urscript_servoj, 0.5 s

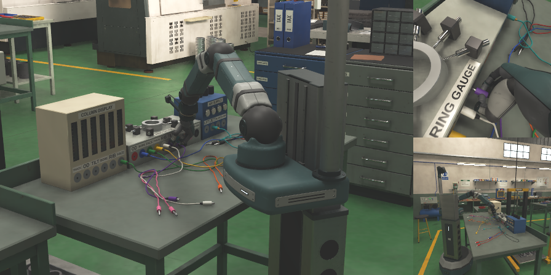R joints 91 59 68 34 70, 83 -694 29, 56 -7 -82, -76 -44 -48, 0, tips 15 35 105, 19 56 108, 7 45 63. Torso joints 665. Base. Camera 834 1564 767, -35 -89 -28, -93 37 0
servoj([1.5905, 1.0235, 1.1928, 0.5946, 1.2168])
rq_move(254)
set_thumb([0.015, 0.035, 0.105])
set_index([0.019, 0.056, 0.108])
set_middle([0.007, 0.045, 0.063])
set_torso([0.665])
set_base([0.000, 0.000, 0.0000])

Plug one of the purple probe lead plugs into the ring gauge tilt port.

servoj([1.5727, 1.1095, 1.0157, 0.7290, 1.2360])
rq_move(255)
set_thumb([0.020, 0.056, 0.091])
set_index([0.024, 0.034, 0.091])
set_base([0.000, 0.000, -0.0010])
